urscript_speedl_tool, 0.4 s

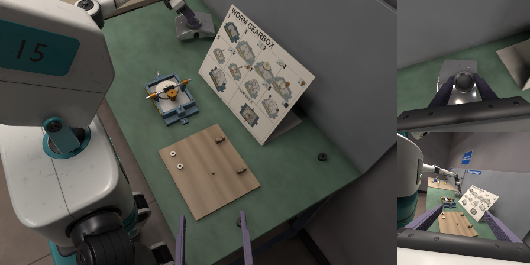R 19 702 215, 0 12 99, 99 -14 2, 128. L -35 849 1121, 50 85 17, 33 0 -94, 63. Base. Camera 936, -2 84 54, 100 2 0

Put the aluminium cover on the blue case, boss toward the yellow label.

speedl(in_tool([0.000, 0.000, 0.000, 0.00, 0.00, 0.00]), a=5) # right
rq_move(0) # right
speedl(in_tool([0.047, 0.050, -0.194, -0.13, 0.01, 0.21]), a=5) # left
rq_move(150) # left
set_base([0.000, 0.000, 0.000])
